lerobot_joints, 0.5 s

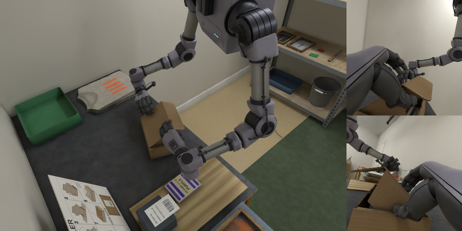R joints 2 11 77 97 -90 -81, 351 -93 108, -18 77 -62, 30 64 71, 45, tips 16 19 124, 24 81 125, 5 77 125, -13 73 122, -34 73 109. L joints -8 19 89 115 -87 -64, 296 120 170, -30 -86 -41, -51 50 -70, 62, tips 15 -8 124, 24 -85 125, 5 -86 125, -14 -86 122, -36 -87 110. Torso joints 612. Base. Camera 503 819 978, -20 -68 -70, -94 33 -6
{"right_j1.pos": 1.9, "right_j2.pos": 10.8, "right_j3.pos": 77.1, "right_j4.pos": 97.1, "right_j5.pos": -89.5, "right_j6.pos": -80.5, "right_grip.pos": 46, "right_thumb_x.pos": 16.2, "right_thumb_y.pos": 19.2, "right_thumb_z.pos": 123.9, "right_index_x.pos": 23.5, "right_index_y.pos": 80.7, "right_index_z.pos": 125.5, "right_middle_x.pos": 5.0, "right_middle_y.pos": 76.9, "right_middle_z.pos": 124.9, "right_ring_x.pos": -13.1, "right_ring_y.pos": 72.9, "right_ring_z.pos": 121.6, "right_little_x.pos": -33.6, "right_little_y.pos": 73.3, "right_little_z.pos": 109.2, "left_j1.pos": -8.3, "left_j2.pos": 19.1, "left_j3.pos": 88.7, "left_j4.pos": 115.2, "left_j5.pos": -87.4, "left_j6.pos": -63.5, "left_grip.pos": 65, "left_thumb_x.pos": 14.9, "left_thumb_y.pos": -8.2, "left_thumb_z.pos": 124.5, "left_index_x.pos": 24.0, "left_index_y.pos": -85.2, "left_index_z.pos": 125.4, "left_middle_x.pos": 5.0, "left_middle_y.pos": -85.7, "left_middle_z.pos": 125.5, "left_ring_x.pos": -14.3, "left_ring_y.pos": -85.8, "left_ring_z.pos": 121.8, "left_little_x.pos": -36.4, "left_little_y.pos": -86.9, "left_little_z.pos": 109.7, "t1.pos": 612.3, "forward.pos": 0.0, "left.pos": 0.0, "turn_left.pos": 0.0}

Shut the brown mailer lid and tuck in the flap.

{"right_j1.pos": 2.0, "right_j2.pos": 10.6, "right_j3.pos": 76.6, "right_j4.pos": 96.9, "right_j5.pos": -89.5, "right_j6.pos": -81.0, "right_grip.pos": 49, "right_thumb_x.pos": 15.2, "right_thumb_y.pos": 15.6, "right_thumb_z.pos": 123.8, "right_index_x.pos": 23.5, "right_index_y.pos": 76.8, "right_index_z.pos": 125.0, "right_middle_x.pos": 5.0, "right_middle_y.pos": 77.4, "right_middle_z.pos": 124.8, "right_ring_x.pos": -13.4, "right_ring_y.pos": 72.6, "right_ring_z.pos": 121.6, "right_little_x.pos": -33.3, "right_little_y.pos": 73.1, "right_little_z.pos": 109.2, "left_j1.pos": -20.3, "left_j2.pos": 18.4, "left_j3.pos": 104.1, "left_j4.pos": 114.2, "left_j5.pos": -71.5, "left_j6.pos": -64.7, "left_grip.pos": 78, "left_thumb_x.pos": 14.8, "left_thumb_y.pos": -1.6, "left_thumb_z.pos": 124.5, "left_index_x.pos": 25.0, "left_index_y.pos": -91.8, "left_index_z.pos": 125.4, "left_middle_x.pos": 5.0, "left_middle_y.pos": -91.9, "left_middle_z.pos": 125.5, "left_ring_x.pos": -15.3, "left_ring_y.pos": -92.0, "left_ring_z.pos": 121.7, "left_little_x.pos": -36.5, "left_little_y.pos": -89.2, "left_little_z.pos": 109.2, "t1.pos": 612.2, "forward.pos": -0.1, "left.pos": 0.0, "turn_left.pos": 0.0}
